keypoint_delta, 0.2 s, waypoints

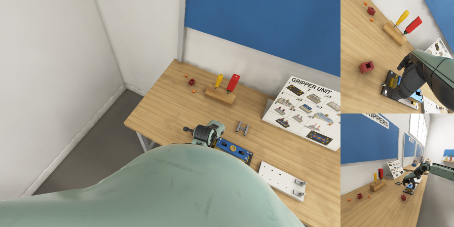R 224 848 353, 14 98 -10, 59 0 81, 49, tips 19 8 149, 20 100 148, 8 52 89, -13 48 80. Base. Camera 942, 0 86 51, 100 0 0

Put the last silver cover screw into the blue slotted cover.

R491516500532495501511495481t501511487i502491485m500500501r500500500 B500500500
